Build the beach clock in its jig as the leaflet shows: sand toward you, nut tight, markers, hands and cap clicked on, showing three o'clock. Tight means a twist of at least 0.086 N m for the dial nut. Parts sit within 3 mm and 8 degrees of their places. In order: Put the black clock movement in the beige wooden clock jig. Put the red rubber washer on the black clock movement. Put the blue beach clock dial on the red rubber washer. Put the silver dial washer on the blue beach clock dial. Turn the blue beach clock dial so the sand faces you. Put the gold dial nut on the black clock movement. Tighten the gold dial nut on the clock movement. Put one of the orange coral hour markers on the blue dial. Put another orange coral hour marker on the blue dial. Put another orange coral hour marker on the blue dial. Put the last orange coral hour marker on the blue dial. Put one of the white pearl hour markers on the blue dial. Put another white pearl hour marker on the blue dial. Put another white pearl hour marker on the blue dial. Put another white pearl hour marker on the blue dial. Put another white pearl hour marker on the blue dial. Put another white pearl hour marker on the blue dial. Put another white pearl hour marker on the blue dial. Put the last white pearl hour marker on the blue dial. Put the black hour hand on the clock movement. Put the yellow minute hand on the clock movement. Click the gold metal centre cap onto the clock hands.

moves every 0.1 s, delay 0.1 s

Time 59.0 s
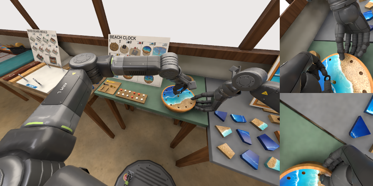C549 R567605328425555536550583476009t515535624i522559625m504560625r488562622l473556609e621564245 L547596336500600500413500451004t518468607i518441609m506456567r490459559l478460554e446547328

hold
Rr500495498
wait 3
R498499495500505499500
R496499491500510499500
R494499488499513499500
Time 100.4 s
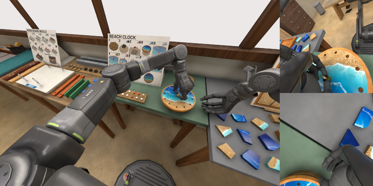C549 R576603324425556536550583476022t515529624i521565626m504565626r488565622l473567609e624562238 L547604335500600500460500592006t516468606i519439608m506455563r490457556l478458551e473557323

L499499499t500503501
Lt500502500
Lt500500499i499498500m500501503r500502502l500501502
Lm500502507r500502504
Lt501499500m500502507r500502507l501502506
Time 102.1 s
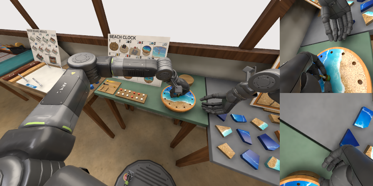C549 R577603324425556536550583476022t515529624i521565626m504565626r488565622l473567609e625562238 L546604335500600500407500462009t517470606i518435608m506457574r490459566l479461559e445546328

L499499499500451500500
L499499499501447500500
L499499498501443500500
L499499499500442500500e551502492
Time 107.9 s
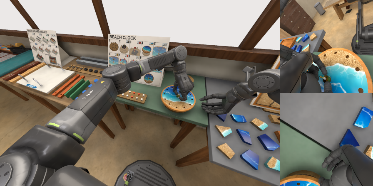C549 R577603324425556536550583476022t515529624i521565626m504565626r488565622l473567609e624562238 L547604335500600499460500592011t517472607i519437609m507455563r490458556l478458551e473558323

Lt500498499i499499499m500501505r500503503
L499499500500498500500m500501506r500502506l500501504
L499500500501482500500m500500506e480500507
L498500501501461500500m500500506l501501506
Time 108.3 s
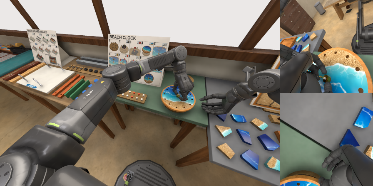C549 R577603324425555536550583476022t515529624i521565626m504565626r488565622l473567609e624562238 L547604335500600500458500591009t517470606i518436608m507456568r490460560l478460553e470558324

L496499501500447500500m500501505r500500502
L497498501500443499500r500500502l501501504e446494509
L499498499500447499500r500500502l500500502e457482505
L499498499500452498500r500500502
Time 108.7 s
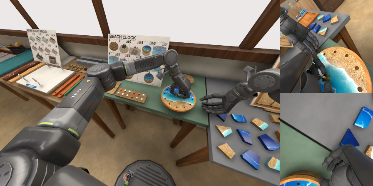C549 R576603324425556536550583476022t515529624i521565626m504565626r488565622l473567609e625562238 L547604335499600501410499543008t517470606i518436608m507457573r490460564l479461559e451555328

L499498499500456498500r500500502e479474501
L498499499500459499500
L498498499500460499500e496489500
L498499499500459500500m500499501
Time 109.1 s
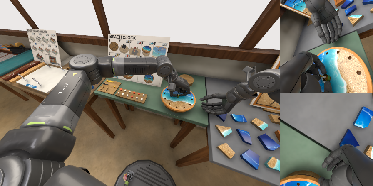C549 R577603324425556536550583476022t515529624i521565626m504565626r488565622l473567609e625562238 L546604336499600500401499485008t517470606i518436608m507457574r490460566l479461559e445546328

L498499500500457500500
L499498500500454500500
L499499499500450499500
L499499499500445500500
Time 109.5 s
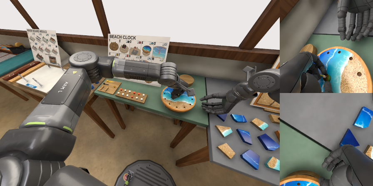C549 R577603324425556536550583476022t515529624i521565626m504565626r488565622l473567609e625562238 L546604336500600499427499431009t517470606i518436608m507456574r490460566l479461559e451546328

L499499499500443500500e547500494
L499499498501442501500
L498499498501442501500
L498500497500442501500e551504484
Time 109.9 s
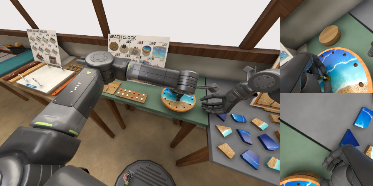C549 R577603324425556536550583476022t515529624i521565626m504565626r488565622l473567609e625562238 L546604335501600500496500400009t517470606i518436608m507456575r490460566l479461559e469547325

L498499497499443501500e550490481
L499498497499443501500e547490479
L499498498500443501500e543500478
L499499498500444501500e538502477
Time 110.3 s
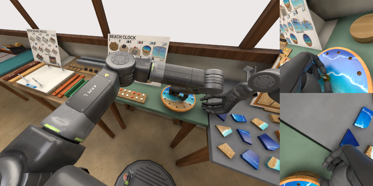C549 R576603324425556536550583476022t515529624i521565626m504565626r488565622l473567609e624562238 L545604335501600500568500426009t517470606i518436608m507456575r490460566l479461559e486545318

L499499498500460500500e528497482
L499498499500481500500
hold
Lt500498500i500502500
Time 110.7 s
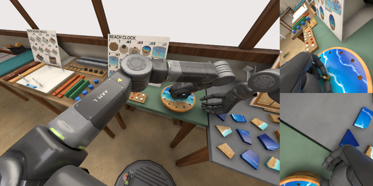C549 R576603324425555536550583476022t515529624i521565626m504565626r488565622l473567609e624562239 L545604335500600500593500464009t517470606i518436608m507456575r490460566l479461559e493545314

Lt500495500i500505500
Lt500498500
Lt500501500i500505500
Li500501500
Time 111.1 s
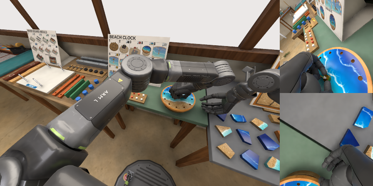C549 R576603324425555536550583476022t515529624i521565626m504565626r488565622l473567609e624562239 L546604335500600500593500464005t517468607i518440608m507456575r490460566l479461559e493545314

Lt501498498i501502498m500500499
Lt501493497i501504497m500500497r500500497l500500498
Lt501491496i501506496l501500497
L499499499500501500500i501506497m500500497r500500497
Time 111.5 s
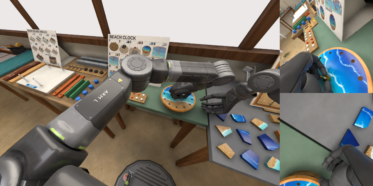C549 R576603324425556536550583476022t515529624i521565626m504565626r488565622l473567609e624562239 L546604335500600500593500463004t518468606i519441607m507456573r490460564l478461558e493545314

L498499500500517500500i501507497m500500497r500500497l501499498
L498499500500538500500m500500497r500500497l500500498e478496514
L497499501500552500500t500493497m500500497l500500498e466497520
L498499501500557500500m500500497r500500497l500500498
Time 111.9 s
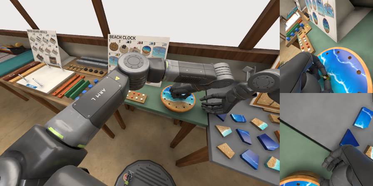C549 R576603324425555536550583476022t515529624i521565626m504565626r488565622l473567609e624562239 L545604335500600500576500435004t518467606i518441608m507456569r491460561l479460555e485543318

L498499501500557500500
L499500501500557500500m500500497r500499497l500499498
L499500501500557500500
L499500501499557499500m500500497l500499498
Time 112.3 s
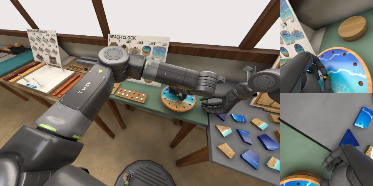C549 R576603324425555536550583476022t515529624i521565626m504565626r488565622l473567609e624562239 L546604335499600500508500400004t518467606i518440608m507456566r491460558l479460553e469540325

L499500500499557500500m500499498r499499499
L500500500500557500500e454502507
L500499500500554499500
L500499499499549499500t500494497i502508496m500500499r500498499l500499499
